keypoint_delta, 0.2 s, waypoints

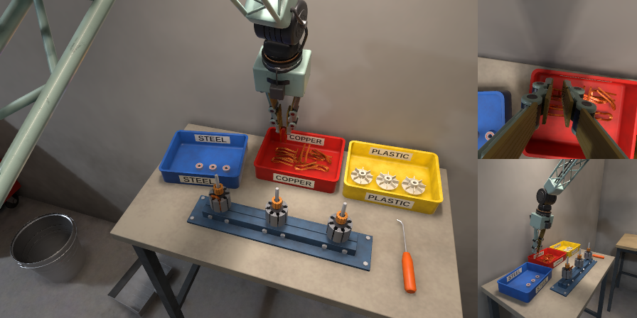R 91 602 754, 7 97 22, 95 1 -33, 17. Base. Camera 701, -4 69 72, 100 6 0

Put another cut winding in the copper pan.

R503524503522497503489497514 B500500500
